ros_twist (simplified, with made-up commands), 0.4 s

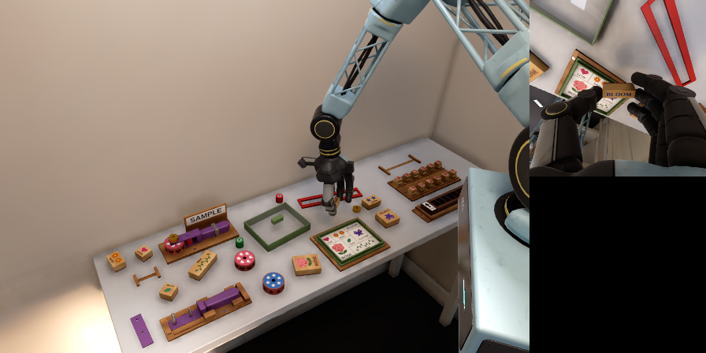R 446 -418 100, -18 -2 -98, -7 -100 4, 51, tips 0 -37 175, 30 30 177, 0 38 178, -30 30 177. Base. Camera 302 582 915, 29 -76 -59, -94 -35 0

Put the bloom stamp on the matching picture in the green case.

twist: {linear: {x: -0.107, y: -0.010, z: -0.042}, angular: {x: 0.01, y: 0.00, z: -0.94}}
gripper: {position: 0.036}
thumb: {thumb_x: 0.000, thumb_y: 0.000, thumb_z: 0.000}
index: {index_x: 0.000, index_y: 0.000, index_z: 0.000}
middle: {middle_x: 0.000, middle_y: 0.000, middle_z: 0.000}
ring: {ring_x: 0.000, ring_y: 0.000, ring_z: 0.000}
cmd_vel: {linear: {x: 0.000, y: 0.000}, angular: {z: 0.000}}
